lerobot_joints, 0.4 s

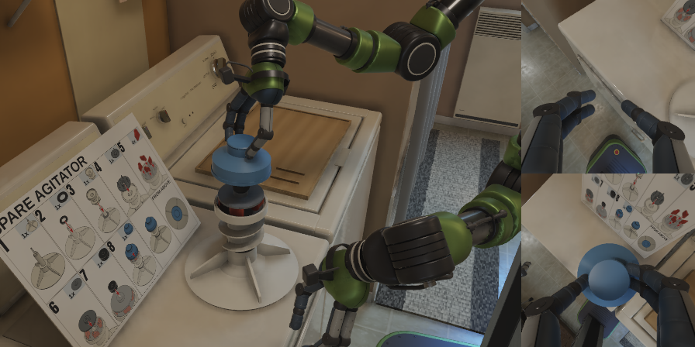R joints -38 43 73 42 -96 90, 574 264 302, 26 25 -93, 67 -74 -1, 48, tips 0 -32 145, 12 32 146, -12 33 147. L joints 57 -5 113 47 -93 69, 399 521 137, 39 31 -87, 62 -79 0, 36, tips 0 27 146, 12 -26 147, -12 -26 147. Torso joints 812. Base. Camera 341 1038 776, 21 -80 -56, -97 -26 1
{"right_j1.pos": -38.0, "right_j2.pos": 43.3, "right_j3.pos": 73.0, "right_j4.pos": 42.1, "right_j5.pos": -96.3, "right_j6.pos": 90.3, "right_grip.pos": 38, "right_thumb_x.pos": 0.0, "right_thumb_y.pos": -32.3, "right_thumb_z.pos": 144.8, "right_index_x.pos": 11.5, "right_index_y.pos": 31.8, "right_index_z.pos": 146.4, "right_middle_x.pos": -11.5, "right_middle_y.pos": 33.1, "right_middle_z.pos": 146.6, "left_j1.pos": 57.0, "left_j2.pos": -5.5, "left_j3.pos": 113.4, "left_j4.pos": 47.2, "left_j5.pos": -93.2, "left_j6.pos": 69.1, "left_grip.pos": 28, "left_thumb_x.pos": 0.0, "left_thumb_y.pos": 27.2, "left_thumb_z.pos": 145.7, "left_index_x.pos": 11.5, "left_index_y.pos": -25.6, "left_index_z.pos": 146.6, "left_middle_x.pos": -11.5, "left_middle_y.pos": -25.9, "left_middle_z.pos": 146.5, "t1.pos": 811.8, "forward.pos": 0.0, "left.pos": 0.0, "turn_left.pos": 0.0}

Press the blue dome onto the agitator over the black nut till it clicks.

{"right_j1.pos": -38.9, "right_j2.pos": 44.7, "right_j3.pos": 68.8, "right_j4.pos": 41.7, "right_j5.pos": -95.7, "right_j6.pos": 88.5, "right_grip.pos": 26, "right_thumb_x.pos": 0.0, "right_thumb_y.pos": -15.3, "right_thumb_z.pos": 140.9, "right_index_x.pos": 11.5, "right_index_y.pos": 17.5, "right_index_z.pos": 143.5, "right_middle_x.pos": -11.5, "right_middle_y.pos": 16.9, "right_middle_z.pos": 143.4, "left_j1.pos": 57.0, "left_j2.pos": -5.5, "left_j3.pos": 113.5, "left_j4.pos": 47.2, "left_j5.pos": -93.3, "left_j6.pos": 69.1, "left_grip.pos": 28, "left_thumb_x.pos": 0.0, "left_thumb_y.pos": 27.2, "left_thumb_z.pos": 145.7, "left_index_x.pos": 11.5, "left_index_y.pos": -25.7, "left_index_z.pos": 146.5, "left_middle_x.pos": -11.5, "left_middle_y.pos": -25.9, "left_middle_z.pos": 146.5, "t1.pos": 811.9, "forward.pos": 0.1, "left.pos": 0.1, "turn_left.pos": 0.0}
